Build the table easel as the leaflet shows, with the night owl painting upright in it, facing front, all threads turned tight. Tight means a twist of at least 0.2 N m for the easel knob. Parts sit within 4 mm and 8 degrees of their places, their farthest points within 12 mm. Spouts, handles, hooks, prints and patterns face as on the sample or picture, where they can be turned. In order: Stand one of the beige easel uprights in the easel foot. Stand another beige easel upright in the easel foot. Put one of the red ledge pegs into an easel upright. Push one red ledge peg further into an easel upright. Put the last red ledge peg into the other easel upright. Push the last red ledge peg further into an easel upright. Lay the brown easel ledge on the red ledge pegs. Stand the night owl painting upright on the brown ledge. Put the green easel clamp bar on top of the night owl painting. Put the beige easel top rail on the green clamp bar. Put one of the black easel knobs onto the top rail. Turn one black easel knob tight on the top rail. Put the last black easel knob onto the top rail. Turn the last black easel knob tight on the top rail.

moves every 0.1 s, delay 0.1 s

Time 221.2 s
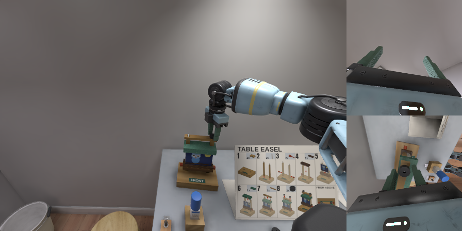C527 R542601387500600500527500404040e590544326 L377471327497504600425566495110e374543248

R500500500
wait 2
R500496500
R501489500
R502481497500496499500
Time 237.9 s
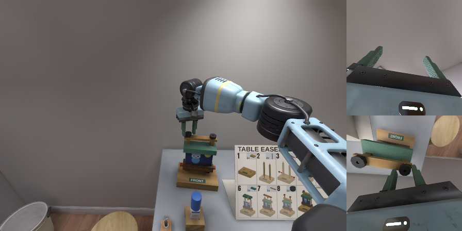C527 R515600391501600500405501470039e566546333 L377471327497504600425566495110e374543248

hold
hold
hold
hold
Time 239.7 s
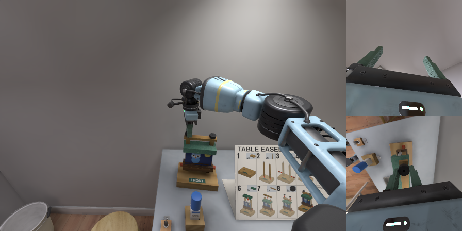C527 R515599391501600499509501600028e566545333 L377471327497504600425566495110e374543249

R499502501501559500500
R499502502501558500500
R499502502501558500500
R500502502501559500500
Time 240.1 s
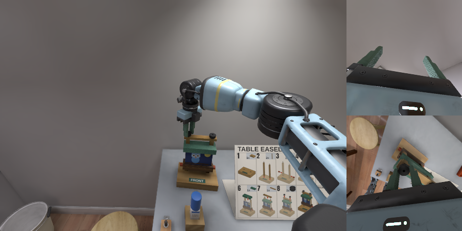C527 R515600391501600499582500557028e565544333 L377471327497504600425566495110e374543249

R500502502502559500500
R500502502502559500500
R500502502501558500500e501495499
R501502502501558500500
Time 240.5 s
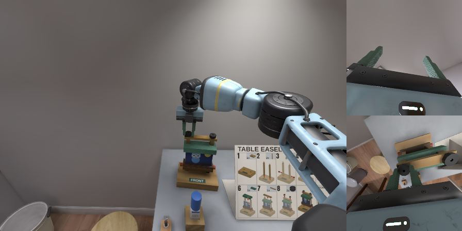C527 R515600391500600499597499474028e565544333 L377471327497504600425566495110e374543249

R501502502501559499500
R501502502501559499500
R501502502501558499500
R502502501501559500500
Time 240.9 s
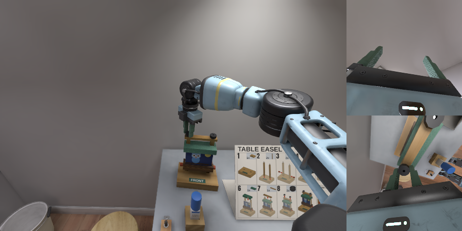C527 R515600391500600499543499410028e565542333 L377471327497504600425566495110e374543249

R502502501501559500500
R501502501500559499500
R501502501500555499500
R501502501500535500500
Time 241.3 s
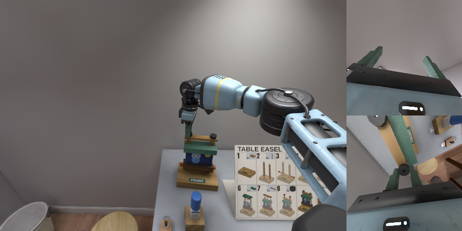C527 R515600391500600500459500409028e565541333 L377471327497504600425566495110e374543248

R501502500500513500500
R501502500
hold
R501502501500499500511
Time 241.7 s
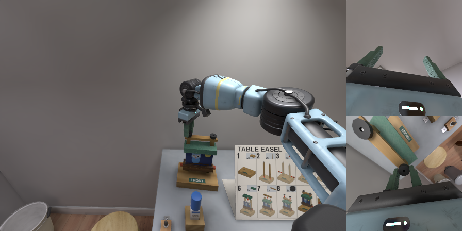C527 R515600391500600500441500419028e565541332 L377471327497504600425566495110e374543248

R501501500
R501501500500496500500
R500499500500476500500e499497499
R500499500500455500500
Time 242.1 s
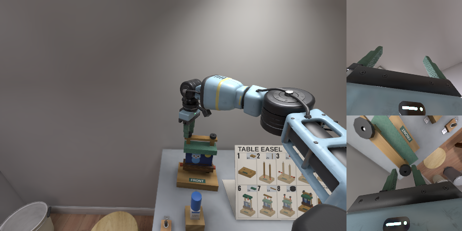C527 R515600391500600500446500416039e566541332 L377471327497504600425566495110e374543248

R500500500501445500500
R500502500501443500500
R500500500500443499500
R500500500500443499500
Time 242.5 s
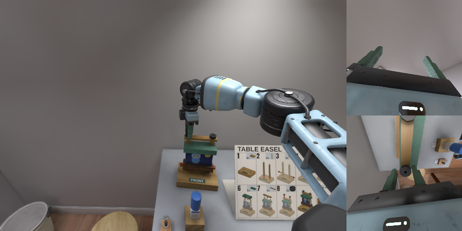C527 R515600391500600500524500403039e566542332 L377472327497504600425566495110e374543248

R500500500500443500500
R500500500500443500500
R500500501500443500500
R500501500500443500500
